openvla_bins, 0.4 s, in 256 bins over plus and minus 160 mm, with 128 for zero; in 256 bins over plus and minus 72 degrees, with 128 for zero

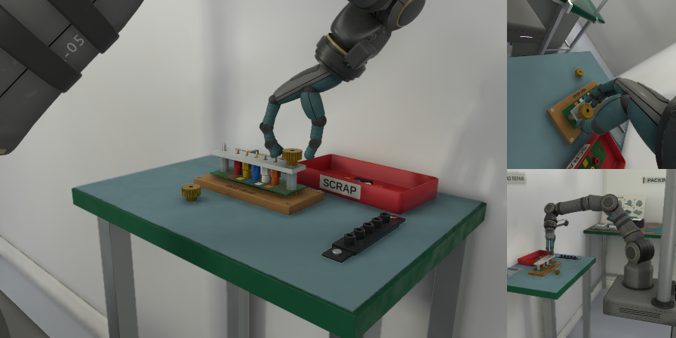R 52 -25 577, 0 96 27, -89 -13 44, 33, tips 13 17 104, 20 62 106, 5 62 105. Base. Camera 206, 0 -96 -27

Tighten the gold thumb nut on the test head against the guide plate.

128 129 127 128 128 128 79 128 131 128 128 123 127 128 125 128 128 128 128
